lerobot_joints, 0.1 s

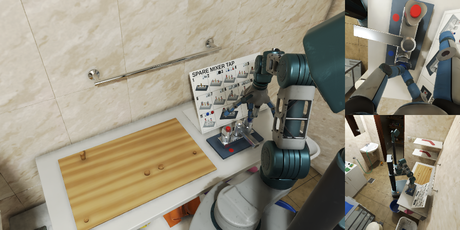R joints 117 -52 18 107 0 56 2, 147 -481 134, 0 0 -100, 41 -91 0, 0, tips 0 -5 157, 109 0 150, 0 9 157, -108 0 149. Torso joints 596. Base. Camera 55 463 916, 34 -66 -67, -88 -47 2
{"j1.pos": 116.7, "j2.pos": -52.4, "j3.pos": 17.5, "j4.pos": 106.9, "j5.pos": -0.4, "j6.pos": 55.6, "j7.pos": 1.9, "grip.pos": 0, "thumb_x.pos": 0.0, "thumb_y.pos": -4.7, "thumb_z.pos": 156.9, "index_x.pos": 108.8, "index_y.pos": 0.0, "index_z.pos": 150.1, "middle_x.pos": 0.0, "middle_y.pos": 8.8, "middle_z.pos": 157.4, "ring_x.pos": -108.3, "ring_y.pos": 0.0, "ring_z.pos": 149.5, "t1.pos": 596.2, "forward.pos": 0.0, "left.pos": 0.0, "turn_left.pos": 0.0}

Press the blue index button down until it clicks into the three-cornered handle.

{"j1.pos": 116.7, "j2.pos": -52.3, "j3.pos": 18.0, "j4.pos": 107.0, "j5.pos": -0.4, "j6.pos": 55.1, "j7.pos": 1.8, "grip.pos": 0, "thumb_x.pos": 0.0, "thumb_y.pos": 0.3, "thumb_z.pos": 154.8, "index_x.pos": 109.5, "index_y.pos": 0.0, "index_z.pos": 149.5, "middle_x.pos": 0.0, "middle_y.pos": -0.5, "middle_z.pos": 152.5, "ring_x.pos": -109.5, "ring_y.pos": 0.0, "ring_z.pos": 148.9, "t1.pos": 595.7, "forward.pos": 0.0, "left.pos": -0.1, "turn_left.pos": 0.0}
